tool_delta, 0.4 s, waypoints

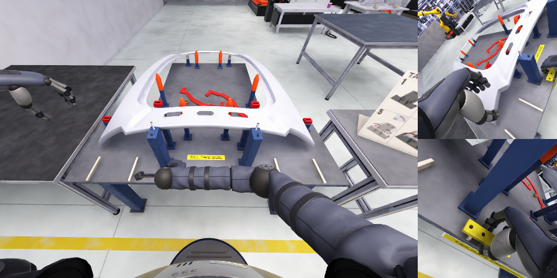R -155 658 324, 0 100 -1, 1 1 100, 33, tips 15 22 125, 24 71 126, 6 70 126, -10 40 66, -21 39 60. L -439 286 353, 5 100 7, -57 8 -81, 52, tips 15 -13 124, 21 -80 126, 4 -81 125, -12 -81 122, -27 -83 109. Base. Head 0 50. Camera 687, 0 77 64, 100 0 0

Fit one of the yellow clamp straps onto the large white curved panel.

R500500501499500499479t500510498i500493499m500492498r500500500l500500499 L499500500500500500501t500499500i500500500m500499500r500499500l500500500 B500500500
